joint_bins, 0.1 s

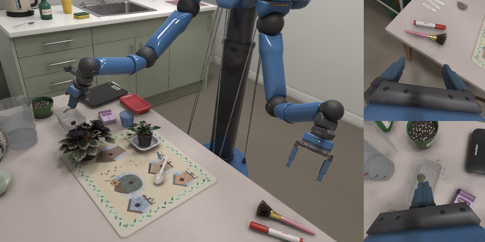R joints 2 54 50 -29 -96 -110, 734 -351 122, 10 -49 -87, -98 -20 1, 3. L joints 51 25 98 30 -97 148, 519 575 108, 62 -3 -78, 9 -99 11, 94. Torso joints 587. Camera 1389 632 760, -71 -46 -54, -57 82 5

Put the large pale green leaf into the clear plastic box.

128 128 121 128 134 131 16 128 128 128 128 128 128 255 128
